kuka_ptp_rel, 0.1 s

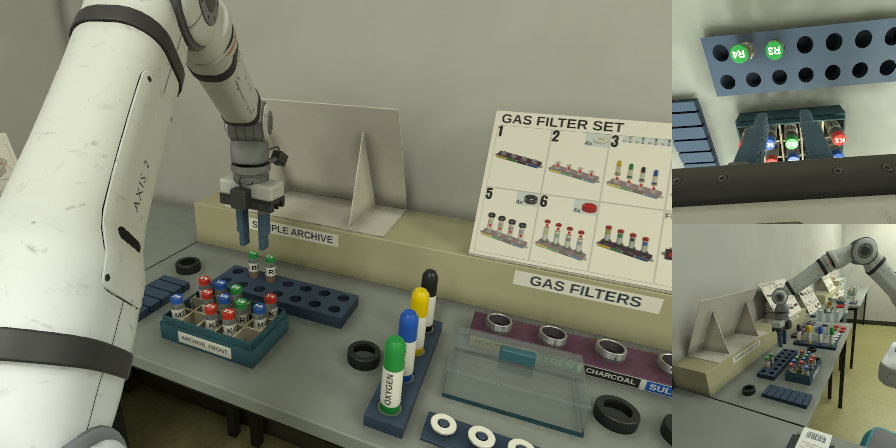R joints -34 39 83 0 58 21, 569 347 141, 0 0 -100, 22 -98 0, 32. Torso joints 524. Camera 42 -227 486, 75 54 -37, 60 -80 3

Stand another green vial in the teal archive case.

PTP_REL {A1 0.42, A2 2.84, A3 -3.92, A4 0.00, A5 1.08, A6 -0.41}
